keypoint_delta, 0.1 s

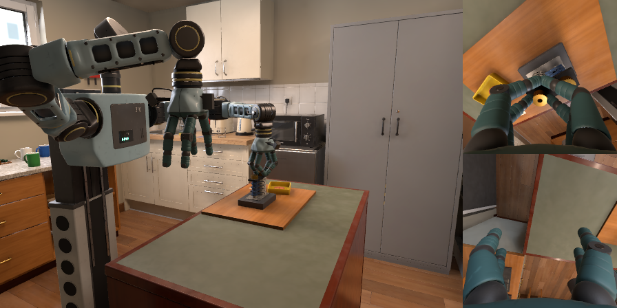R -86 109 613, 0 100 0, 27 0 96, 112, tips 19 -66 131, 19 66 131, -19 66 131, -19 -66 131. L 115 266 1094, 0 100 1, -87 0 -49, 0, tips 19 7 126, 19 -4 124, -19 -16 131, -19 17 131. Base. Camera 1253, 0 18 98, 100 1 0

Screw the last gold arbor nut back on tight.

R500500500 L502498502483499483518499516t500517505i500480506m500495500r500504500 B500500500
